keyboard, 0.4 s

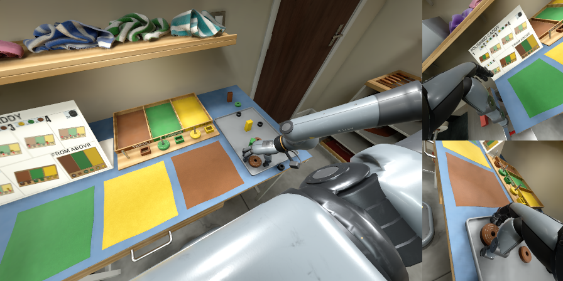R 197 551 318, -1 100 0, -93 -1 38, 69, tips 17 4 124, 27 89 125, 6 90 125, -13 40 67. L -628 286 -79, 0 100 1, 43 1 -90, 96, tips 17 13 122, 29 -106 123, 6 -107 125, -18 -107 121. Base. Head -26 52. Camera 1392, 0 78 62, 100 0 0

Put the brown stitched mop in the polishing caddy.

R> f1 x8 thumb 0 4 0 index 0 -3 0 middle 0 -5 0
